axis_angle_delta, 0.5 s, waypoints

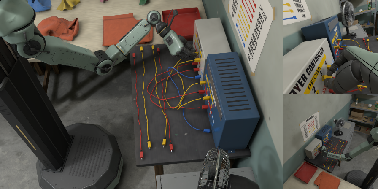R 713 322 119, 76 14 -64, 18 -98 0, 0, tips 20 43 148, 23 69 151, 9 54 75, -14 52 67. Base. Camera 714 -761 1222, -16 58 -80, 98 17 -7

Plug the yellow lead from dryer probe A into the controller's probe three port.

position: 0.9 0.7 -0.2; rotation: 0.36 -0.44 0.82 1.1; thumb: 0.2 2.4 -0.9; index: 0.3 -2.6 -1.1; middle: 0.0 -0.1 0.1; ring: 0.0 -0.1 0.0
base: 0.0 0.0 0.0
